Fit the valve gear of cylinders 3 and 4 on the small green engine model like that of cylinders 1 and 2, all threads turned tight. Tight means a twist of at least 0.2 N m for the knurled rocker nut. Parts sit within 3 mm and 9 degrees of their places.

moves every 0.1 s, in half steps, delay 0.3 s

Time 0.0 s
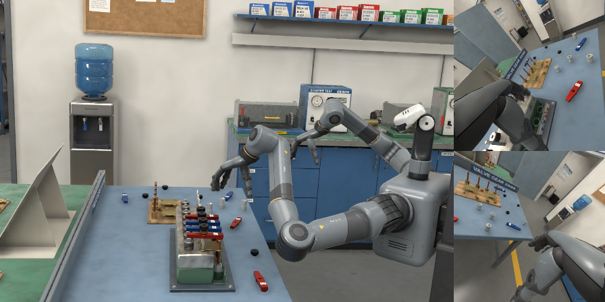C513 R580621773499600500418500557096t517487622i529606624m506607625r482607621e676614786 L511627676500600500582499442096t517513622i529394623m506393625r482393621e552635594

hold
R500498500 L500498500
R500490500e500490500 L500490500e500490500
R500480500e500480500 L500482500e500480500
R501472498e500472500 L501472498e501472498
R501466498e500466500 L501466498e500466500
R500458500e500460500 L500456500e499460502
R500450500e498456499 L500450500e498454504
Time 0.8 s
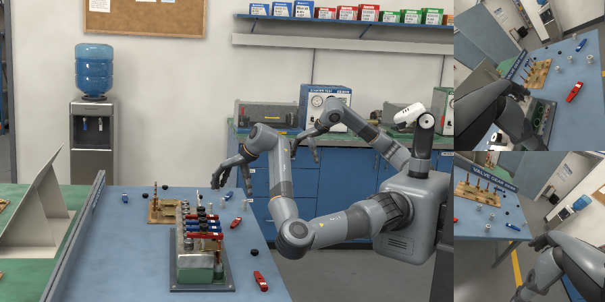C513 R580619773499600500418500557096t517487622i529606624m506607625r482607621e676612786 L511624677500600499582499442096t517513622i529394623m506393625r482393621e551633594

R500452500e498456499 L502452501e499456502
R500456500e500458500 L502454501e499456502
R500456500e500458500 L500456500e499456502
R502458501e500458500 L500460500e500458500
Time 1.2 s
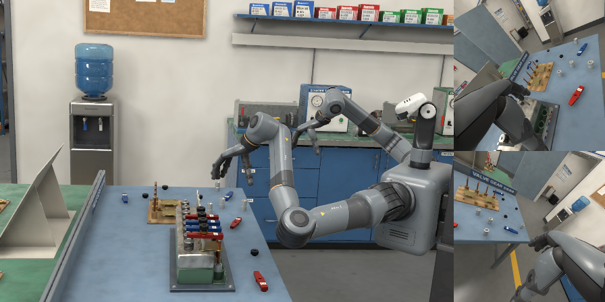C513 R580610773499600500418500557096t517487622i529606624m506607625r482607621e675603786 L511615676500600499582499442096t517513622i529394623m506393625r482393621e551624595

R502460501e500460500 L500460500e501460498
R500458500e500458500 L500458500e500458500
R500460500e500458500 L500460500e500460500
R500458500e500458500 L500458500e500460500
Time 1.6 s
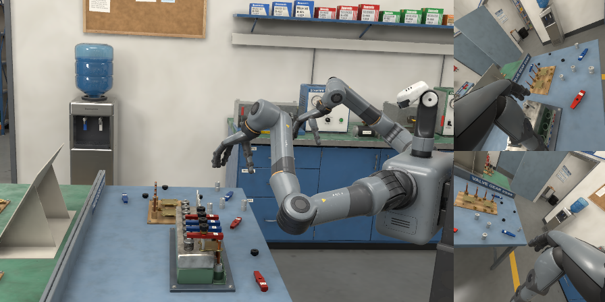C513 R580600773499600500418500557096t517487622i529606624m506607625r482607621e675594786 L511606676500600499582499442096t517513622i529394623m506393625r482393621e551614595

R501460498e500460500 L500460500e500460500
R501460498e500460500 L500460500e501460498
R500460500e500460500 L501460498e501460498
R500460500e500460500 L501460498e500460500
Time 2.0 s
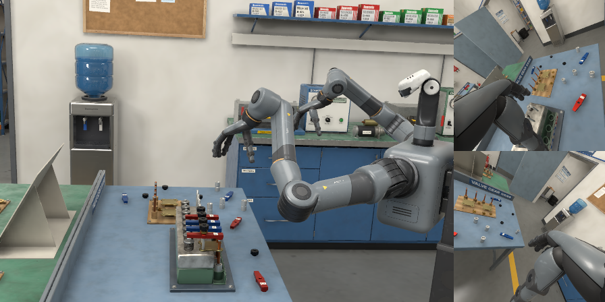C513 R580591774500600500418500557096t517487622i529606624m506607625r482607621e675585786 L511597676500600499582499442096t517513622i529394623m506393625r482393621e551605595

R500462500e500460500 L500462500e500462500
R500460500e500460500 L500460500e500460500
R500458500e500460500 L502458501e500458500
R500458500e500458500 L502456501e500458500
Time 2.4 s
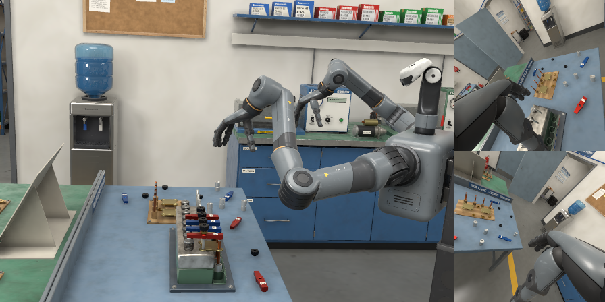C513 R580582773499600500418500557096t517487622i529606624m506607625r482607621e675576786 L511588676500600499582499442096t517513622i529394623m506393625r482393621e551597595

R500460500e502458501 L500458500e500460500
R502458501e500458500 L500458500e500458500
R500458500e500458500 L500460500e500458500
R500458500e500458500 L500458500e500458500
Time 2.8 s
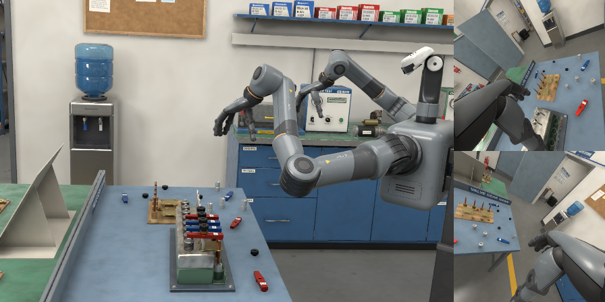C513 R580573773499600500418500557096t517487622i529606624m506607625r482607621e675567786 L511579676500600500582499442096t517513622i529394623m506393625r482393621e551588595

R501458498e500458500 L500460500e500460500
R501458498e500460500 L500458500e500460500
R500462500e500462500 L500462500e501460498
R500468500e504464502 L500468500e502464496
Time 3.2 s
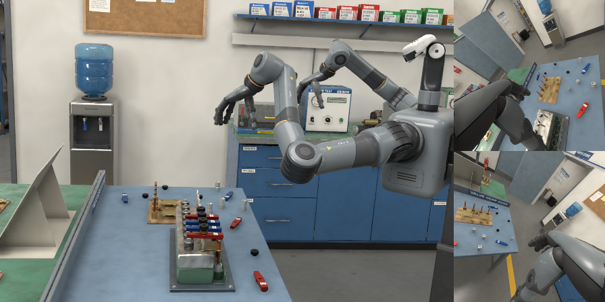C513 R580564773500600500418500557096t517487622i529606624m506607625r482607621e675558786 L511570676500600499582499442096t517513622i529394623m506393625r482393621e551578595

R500478500e504472500 L501478498e504474496
R500488500e504484502 L500488500e502486496
L500496500
hold
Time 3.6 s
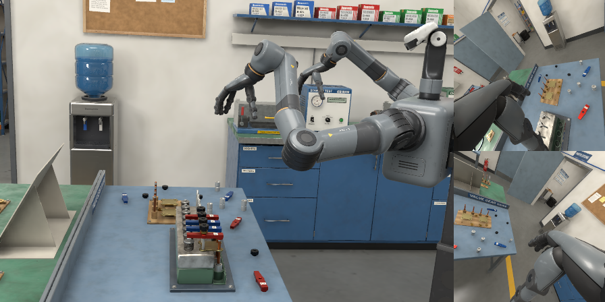C513 R580556773499600500418500557096t517487622i529606624m506607625r482607621e675549786 L511562676500600499582499442096t517513622i529394623m506393625r482393621e551570595

hold
hold
hold
B502500500
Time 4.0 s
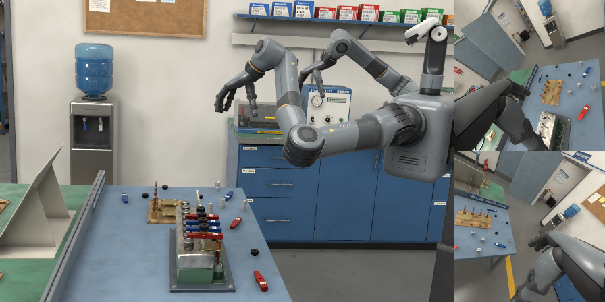C513 R580554773499600500418500557096t517487622i529606624m506607625r482607621e676547786 L511560676500600500582499442096t517513622i529394623m506393625r482393621e552568594

B508500500
B519500500
B531500500
B540500500
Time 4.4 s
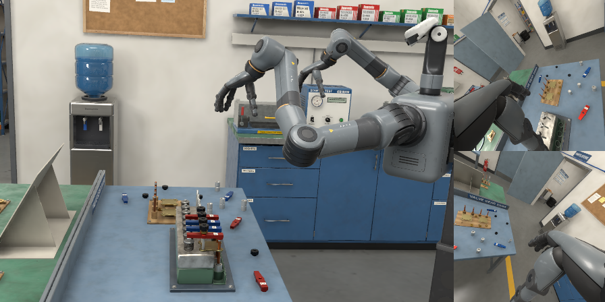C513 R580554773499600500418500557096t517487622i529606624m506607625r482607621e676547786 L511560677500600500582500442096t517513622i529394623m506393625r482393621e551568594

B549500500
B555500500
R499500502 B559500500
B560500501
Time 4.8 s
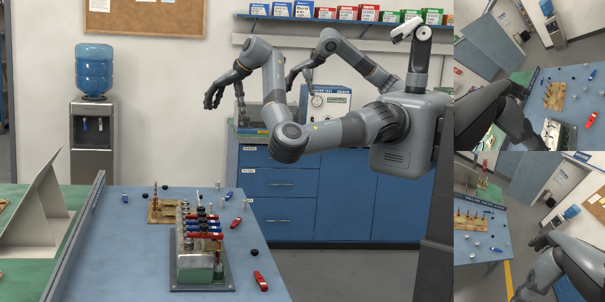C513 R569554782499600500418499557096t517487622i529606624m506607625r482607621e666547793 L499560685500600500582500442096t517513622i529394623m506393625r482393621e542568601

B560500501
B558500501
B553500500
B546500500
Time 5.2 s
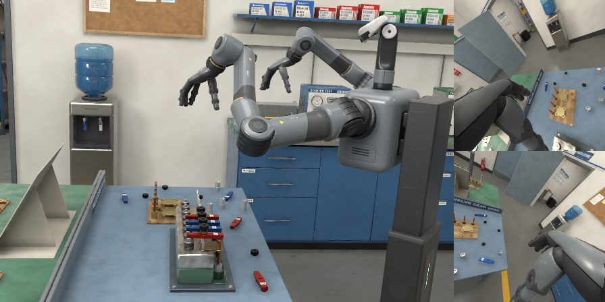C513 R547554797499600500418500557096t517487622i529606624m506607625r482607621e645547808 L478560700500600500582499442096t517513622i529394623m506393625r482393621e521568616

B537500500
B527500500
B516500500
B505500502
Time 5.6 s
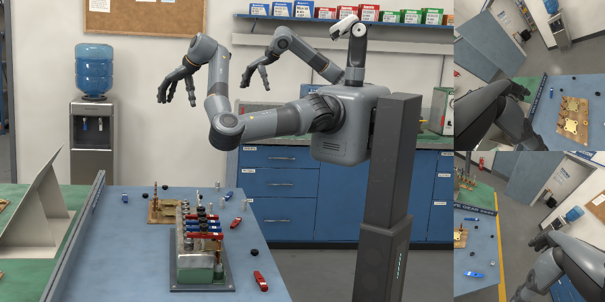C513 R528555810500600499418500557096t517487622i529606623m506607625r482607621e626547821 L459561713501600499582499442096t517513622i529394623m506393625r482393621e502568629

B500500510
B499500524
R500498496 B500500541
L496502496 B500500554
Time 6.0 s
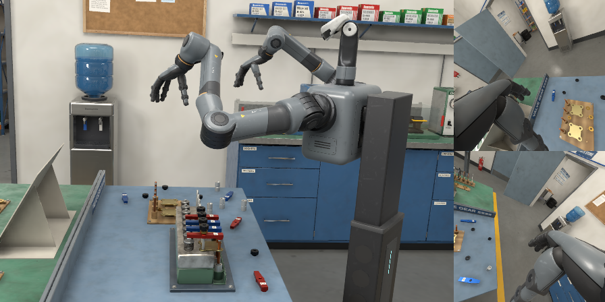C513 R523555813500600499418500557096t517487622i529606623m506607625r482607621e620547826 L455560716501600499582499443096t517513622i529394623m506393625r482393621e496568634

B500500564
R496500496 L496502494 B500500569
B500500571
B500500572
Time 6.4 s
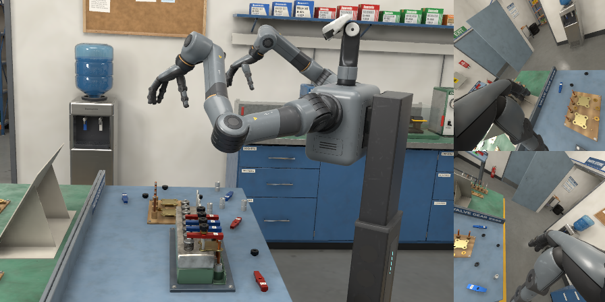C513 R510554801499600499411500546096t517487622i529606623m506607625r482607621e606547826 L454560695500600499589499454096t517513622i529394623m506393625r482393621e503568622

B500500568
B500500561
B500500550
B500500537
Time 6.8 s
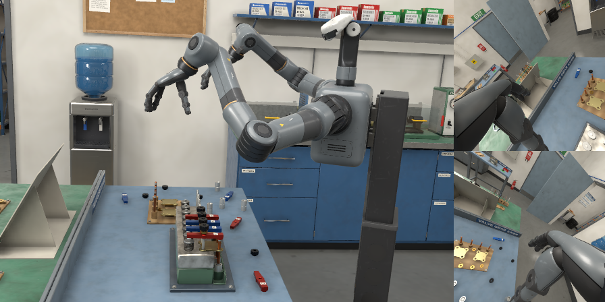C513 R490554776500600500403500526096t517487622i529606623m506607625r482607621e578547822 L458560661500600500596499474096t517513622i529394623m506393625r482393621e522568601

L502498505 B500500523
R504498506
R503500508 L501498507
hold
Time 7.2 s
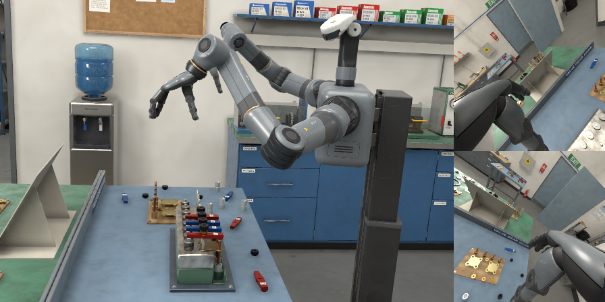C513 R479554758500600500401500512096t517487622i529606623m506607625r482607621e559547815 L464560640501600500599499488096t517513622i529394623m506393625r482393621e538568588

hold
hold
hold
hold
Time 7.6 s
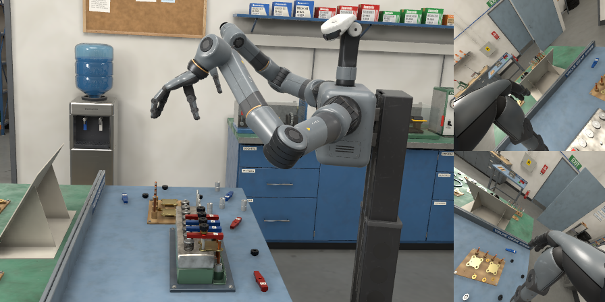C513 R480554759500600499401500512096t517487622i529606623m506607625r482607621e557547815 L465560640501600500599499488096t517513622i529394623m506393625r482393621e539568587

hold
hold
hold
L496506494500502500500
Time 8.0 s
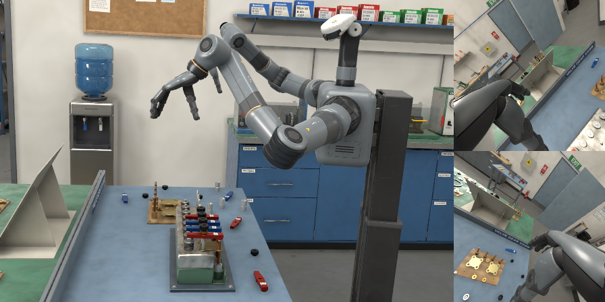C513 R480554758500600499401500512096t517487622i529606623m506607625r482607621e558547815 L465560640501600500599499488096t517513622i529394623m506393625r482393621e539568587

L490518479501506498500
L482536460501510498500
L475554443498514499500
L472570421497516501500e538538486
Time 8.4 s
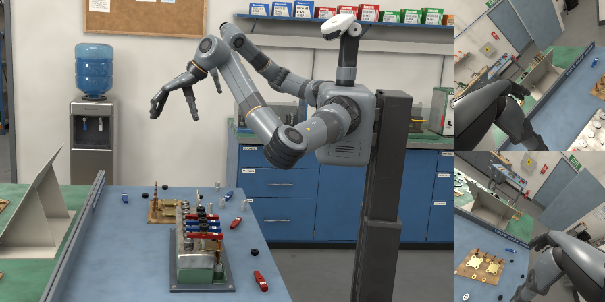C513 R480554759500600499401500512096t517487622i529606623m506607625r482607621e558547815 L464561639501600500599499487096t517513622i529394623m506393625r482393621e539568587

L473584402497516501500
L480594387494516504500
L489596374490516506500
L500592370488512505500
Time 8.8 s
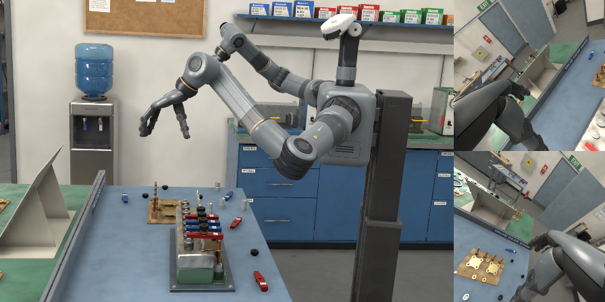C513 R479554759500600499401500512096t517487622i529606623m506607625r482607621e557547815 L459574625501600499597498476096t517513622i529394623m506393625r482393621e546574584

L511586376486510506500
L516576387486508506500
L520558407487506504500e546508489
R501500503 L516538437489504504500e531500491
